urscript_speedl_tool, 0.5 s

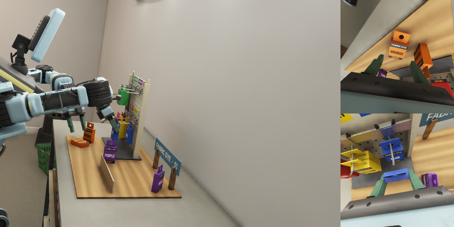R -198 431 1579, 54 82 20, 35 0 -94, 55. L -396 491 1654, 41 88 -25, 52 0 85, 72. Base. Camera 1420, 3 19 98, 98 -17 0

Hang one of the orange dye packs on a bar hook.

speedl(in_tool([0.049, 0.002, 0.047, 0.01, 0.00, 0.01]), a=5) # right
rq_move(134) # right
speedl(in_tool([0.043, -0.003, 0.096, -0.01, -0.06, 0.01]), a=5) # left
rq_move(102) # left
set_base([0.000, 0.000, 0.000])
